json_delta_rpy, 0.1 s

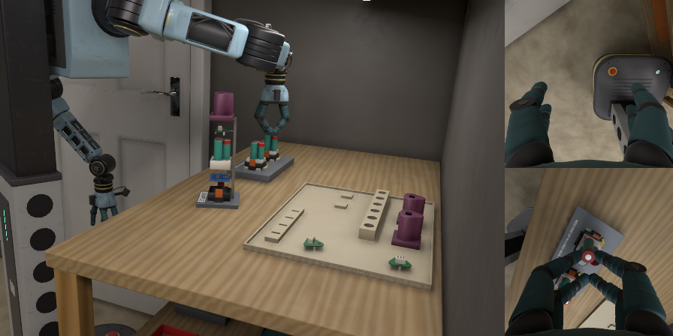R 526 -186 974, -1 0 -100, 86 -51 -1, 13, tips 19 -15 131, 19 14 131, -19 6 127, -19 -6 128. L 182 249 588, 0 0 -100, 0 -100 0, 112, tips 19 66 131, 19 -66 131, -19 -66 131, -19 66 131. Base. Camera -372 -1151 1224, 63 73 -27, 77 -64 5

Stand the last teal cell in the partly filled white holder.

{"right": {"position": {"x": 0.1, "y": 0.1, "z": -2.2}, "grip": 0.00}}
